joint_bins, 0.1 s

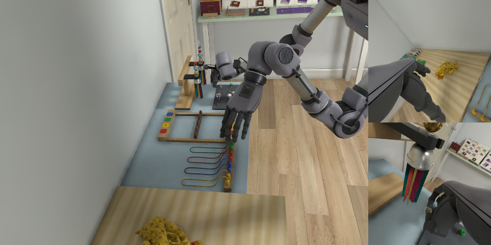R joints 22 15 52 -24 -65 103, 526 -527 25, 21 0 -98, -8 -100 -2, 4, tips 15 31 109, 22 56 109, 5 44 65, -12 41 58, -27 39 53. L joints 30 8 115 160 111 -146, 560 266 330, 9 0 -100, -67 -74 -6, 96, tips 15 12 123, 26 -105 124, 5 -106 125, -16 -106 122, -40 -102 103. Torso joints 599. Base. Camera 711 1066 934, 0 -82 -58, -99 8 -11

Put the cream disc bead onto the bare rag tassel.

122 129 151 133 117 113 0 128 128 128 128 128 128 128 128 128 128 128 128 128 128 128 128 128 128 128 128 128 255 128 128 128 128 128 128 128 128 128 128 128 128 128 128 128 128 128 128 128
